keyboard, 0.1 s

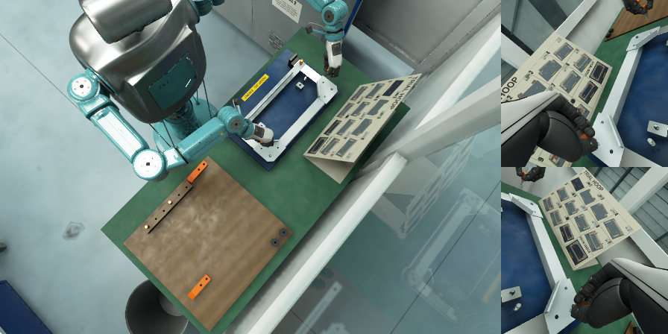R 46 1062 350, 0 100 0, 98 0 -21, 4, tips 15 36 125, 21 54 125, 4 56 126. L 310 1062 644, 0 100 0, -31 0 95, 4, tips 15 -36 124, 21 -53 125, 4 -57 125. Base. Camera 1201, 0 97 23, 100 0 0

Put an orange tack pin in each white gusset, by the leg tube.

R> x4 L> x4
